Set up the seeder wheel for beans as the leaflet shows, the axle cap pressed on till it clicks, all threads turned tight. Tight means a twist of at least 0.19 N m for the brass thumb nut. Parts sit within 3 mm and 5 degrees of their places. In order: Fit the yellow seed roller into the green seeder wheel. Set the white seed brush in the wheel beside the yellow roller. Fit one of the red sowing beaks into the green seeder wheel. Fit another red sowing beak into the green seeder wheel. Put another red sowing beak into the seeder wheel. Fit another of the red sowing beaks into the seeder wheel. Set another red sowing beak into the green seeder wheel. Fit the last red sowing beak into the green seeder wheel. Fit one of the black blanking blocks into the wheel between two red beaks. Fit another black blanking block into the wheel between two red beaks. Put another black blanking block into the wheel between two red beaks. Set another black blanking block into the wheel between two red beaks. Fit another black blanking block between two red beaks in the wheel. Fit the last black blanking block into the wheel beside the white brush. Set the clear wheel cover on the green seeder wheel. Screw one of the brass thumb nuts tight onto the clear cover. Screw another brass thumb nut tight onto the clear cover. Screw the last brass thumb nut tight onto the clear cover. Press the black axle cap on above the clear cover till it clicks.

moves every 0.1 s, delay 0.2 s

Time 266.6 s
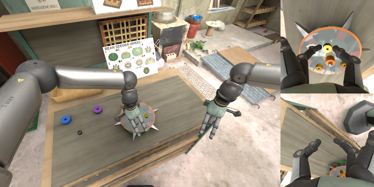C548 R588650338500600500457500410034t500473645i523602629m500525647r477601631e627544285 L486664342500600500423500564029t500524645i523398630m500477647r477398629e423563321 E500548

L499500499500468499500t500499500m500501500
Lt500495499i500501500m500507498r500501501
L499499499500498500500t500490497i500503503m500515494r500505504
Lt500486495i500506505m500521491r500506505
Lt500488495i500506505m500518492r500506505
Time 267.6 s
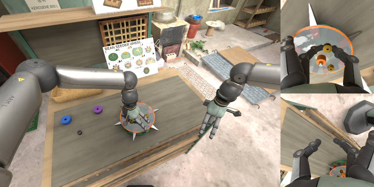C548 R588650338500600500457500410034t500473645i523602629m500525647r477601631e627544285 L486664342500600500409500542019t500519644i523409639m500483646r477408637e423563321 E500548

L499499499500554501500i500502501r500507504
L499499499500555501500t500492497i500503502m500513495r500507504
L499499500499554500500t500493498i500504502r500507503
L498499500499554500500i500503502m500512496
L498498500500554500500
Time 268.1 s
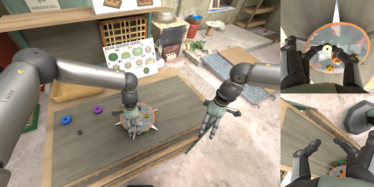C548 R587650338500600500457500410034t500473645i523602629m500525647r477601631e627545286 L486664342500600500487500599019t500519644i523414642m500483646r477418643e426555321 E500548

L498498500500554500500i500501500e511482500
L498499500500554501500t500494498i500500499m500512496
L498499501500555501500t500495499i500500499m500510497
L498499501500554500500i500503501e505494500
L498499501500554500500t500495498i500505502e502497500
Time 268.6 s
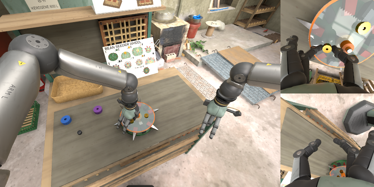C548 R587649338500600500457500410034t500473645i523602629m500525647r477601631e627544286 L486664342499600500577501563020t500519645i523417643m500482646r477423645e431546322 E500548

L498499501500554500500e500500500
L499499501500555500500t500496498i500502501m500509497r500499500e499502500
L499499501500555501500i500499500m500508497r500498500e502500500
L499499500500555501500t500495498r500498499e501503501
L499499500500555501500t500493498m500509497r500499500
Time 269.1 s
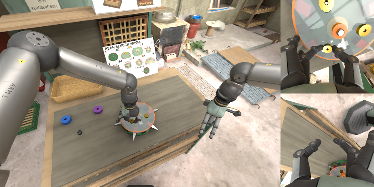C548 R588649338500600500457500410034t500473645i523602629m500525647r477601631e627544286 L486664342500600500595500468020t500520645i523422645m500483646r477422645e432544322 E500548

L499499500500550500500t500494498m500507497
L499499500500530500500t500498499m500502499
L499499500500506500500t500501500m500499500r500501500
L499499500500479500500m500499500
L499499499500459499500m500499500
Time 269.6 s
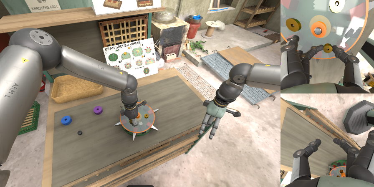C548 R587651338500600500457500410034t500473645i523602629m500525647r477601631e627545286 L486665342500600500546500411021t500522645i523420644m500483646r477420644e434542321 E500548

L498500498501449499500t500501500m500498500
L498500498501446500500t500502500m500497500
L499500498500446500500t500502500m500497500
L500500498500446499500i500498499m500497500r500497499
L500500498501447499500i500495497r500494497
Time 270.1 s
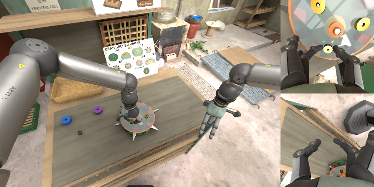C548 R588651338500600500457500410034t500473645i523602629m500525647r477601631e627545286 L486665343500600500596500472026t500524645i523420644m500480646r477421644e429548322 E500548

L499499499501447500500i500489494r500490494
L499499498500446500500t500500499m500499500r500490495
L500500498500445500500t500499500i500491494r500491495e498513499
L500500498501446500500t500499500i500491493r500491494
L500499499501447500500i500491493r500495496
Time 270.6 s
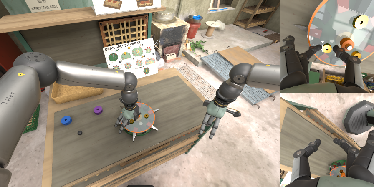C548 R588651338500600500457500410034t500473645i523602629m500525647r477601631e627545286 L486665342500600500575500566029t500525645i523410639m500478646r477409638e425558321 E500548

L499500499501445499500t500501500
L499500499501445499500t500499500i500494495m500501500r500492493
L499499498500445500500t500495500m500504500e501503500
L499499499500449500500
L500499499501468500500m500504500e501501500
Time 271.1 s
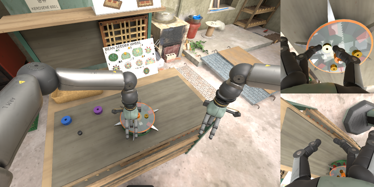C548 R588650338500600500457500410034t500473645i523602629m500525647r477601631e627545286 L486665342500600500474500597027t500523645i523399630m500479646r477402633e423564320 E500548

Lt500494498i500502502m500509497r500498498
Lt500489496i500504504m500518493r500501501
Lt500487494i500506505m500520491r500505504
L499499499500504500500t500489495i500506505m500516493r500506505
L498499499499522500500t500488496i500506505m500516494r500506505
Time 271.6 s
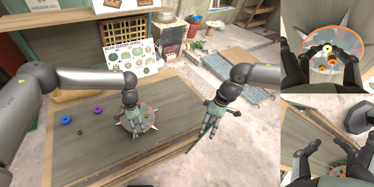C548 R588650338500600500457500410034t500473645i523602629m500525647r477601631e627545285 L486664342500600500448499586019t500520644i523401632m500483646r477403634e422564320 E500548

L498499499499542500500i500507505r500505504
L498499499500551500500i500507505m500517494r500504503
L498499499500554500500i500506504e506485502
L498499500500554500500t500489496i500506504r500502501
L498499500500554500500t500490497i500505503m500516494
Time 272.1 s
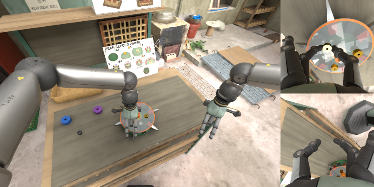C548 R587650338500600500457500410034t500473645i523602629m500525647r477601631e627545286 L486664342500600500517500598019t500519644i523411639m500482646r477410639e424559321 E500548

L498499500500554501500t500493498m500513496
L498499500500554501500r500503502
L498499501500554500500i500502501r500504502e510482501
L498499501500554500500m500512496
L498499501500554500500i500502501m500511496
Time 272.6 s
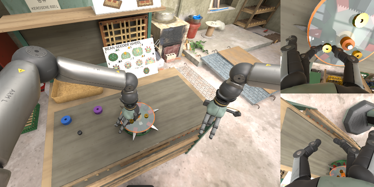C548 R587650338500600500457500410034t500473645i523602629m500525647r477601631e627545286 L486665342499600500588501547019t500519644i523416642m500482646r477413641e427553322 E500548

L499499502500554500500t500493498m500510496r500503502
L499499502500553501500t500494498i500502501r500504502e509493500
L499499501500554501500m500509497
L499499501500555500500r500501500e507491499
L499499502500550500500t500495499m500506498r500501500
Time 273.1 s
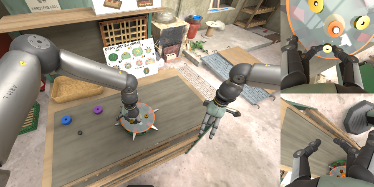C548 R587650338500600500457500410034t500473645i523602629m500525647r477601631e627545286 L486665342499600500587500451020t500520645i523418644m500483646r477419644e431546322 E500548

L499499501500529500500t500498499m500502499r500499500
L499499501501505500500t500499500i500499500m500499500
L500500500501479500500t500500499
L500500500501459500500m500498500
L499500499501449499500t500500499i500501500m500498500
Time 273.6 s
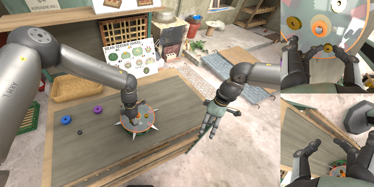C548 R587650338500600500457500410034t500473645i523602629m500525647r477601631e627544286 L485664342500600500552500415022t500522645i523417644m500482646r477418644e434541321 E500548

L499500499501447499500t500502500m500496500
L499500499500446500500t500502500m500497500
L499500498500446500500t500503500
L500500497501446499500t500502500i500496498r500496498
L500500498501446499500t500501500
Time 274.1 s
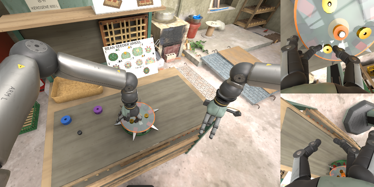C548 R588650338500600500457500410034t500473645i523602629m500525647r477601631e627544285 L486664343499600500600500493027t500523645i523418644m500478646r477418644e429549322 E500548

Re498500503 L499500499500446500500e496513500
L499500499500446500500i500494496r500495496
L500500498501445500500
L499500498501449500500r500496497
L499500499500468500500
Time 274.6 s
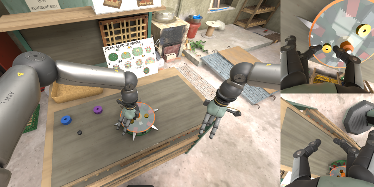C548 R588650338500600500457500410034t500473645i523602629m500525647r477601631e627544285 L486664342500600500559500581029t500524644i523413641m500478646r477413641e425557321 E500548

L499500499500489500500m500499500
hold
hold
L500500498500488500500t500500501
L500500498500477500500i500488490m500500501r500487490
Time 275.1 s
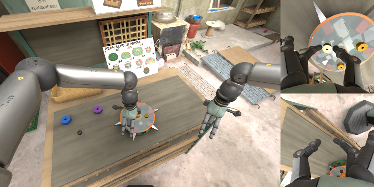C548 R588650338500600500457500410034t500473645i523602629m500525647r477601631e627544285 L486664342500600500524500597029t500524644i523410639m500478646r477410639e423561321 E500548

L499500498500483500500t500496501m500504501
Lt500495500
L499501499500499500500t500494500m500505500
L499501499t500499500i500498499m500506500
Lt500495498m500507497r500500501
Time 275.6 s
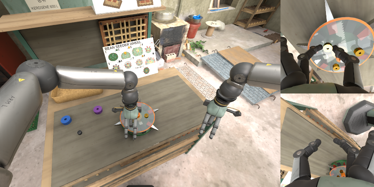C548 R588650338500600500457500410034t500473645i523602629m500525647r477601631e627544286 L486664342500600500502500600024t500522645i523399629m500481647r477398630e423563321 E500548

Lt500487495i500502502m500519492r500505504
Lt500479491i500506505m500528486r500506505
L499500499500504500500t500479491i500506505m500528486r500508507
L499500499500522500500t500479491i500506505m500529485r500505504
L499500499500541500500i500506505r500504503e506487502
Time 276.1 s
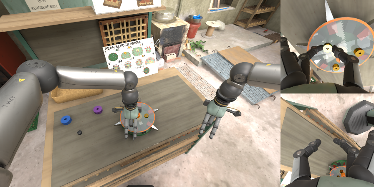C548 R588650338500600500457500410034t500473645i523602629m500525647r477601631e627544285 L486664342500600500502500600018t500519644i523400632m500483646r477405636e423563321 E500548

L499500499500544500500i500506505
L499500499500539500500i500507505r500503502
L499500499499536500500t500481492i500507504
L499500500499534500500
L499500500500527500500i500505503r500501500
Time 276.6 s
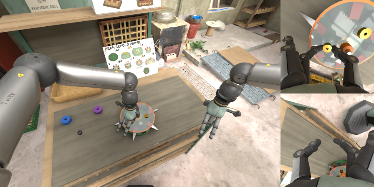C548 R588650338500600500457500410034t500473645i523602629m500525647r477601631e627544286 L486664342500600500564500577018t500519644i523410639m500483646r477410640e424558321 E500548

L499500500500520500500i500507504m500530485r500501501
L499500500500513500500r500503501
L499500500500509500500i500503502r500504502
hold
Li500501500r500504502
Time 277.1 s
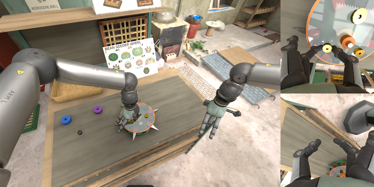C548 R588650338500600500457500410034t500473645i523602629m500525647r477601631e627544286 L486665342500600500589500546018t500519644i523419644m500483646r477414641e426555322 E500548

Li500499499r500504502
hold
L500500500501502500500i500502500r500503501
L500500500500514500500
L499499500500525500500i500503501r500503501
L499499500500525501500
